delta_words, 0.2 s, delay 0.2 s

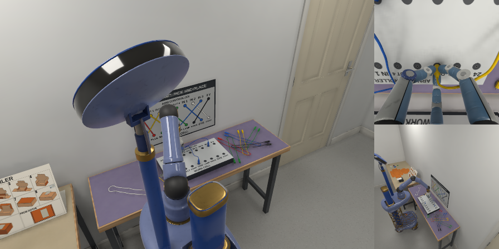R -127 1083 1224, 0 100 0, -100 0 6, 7, tips 0 -10 146, 11 6 146, -10 6 146. Base. Camera 1157, -3 57 82, 100 6 0

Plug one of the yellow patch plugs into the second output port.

R left 1 tipaway 0 open 20t500488501i509505500m491505501
